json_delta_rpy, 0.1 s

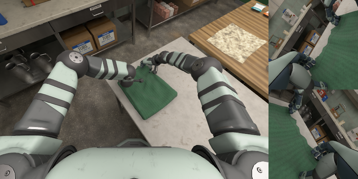R 642 -82 36, 1 2 -100, 63 78 2, 54, tips 13 6 105, 17 73 105, 4 73 105, -10 73 102. L 538 62 41, 3 2 -100, -94 -35 -3, 54, tips 13 -6 105, 18 -73 106, 3 -73 105, -10 -74 103. Base. Head 0 62. Camera 121 -1 722, 47 0 -89, 0 -100 0

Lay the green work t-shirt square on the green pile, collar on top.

{"right": {"position": {"x": -0.3, "y": 0.2, "z": -2.9}, "grip": 0.68}, "left": {"position": {"x": -0.7, "y": -0.6, "z": -2.6}, "grip": 0.68}}
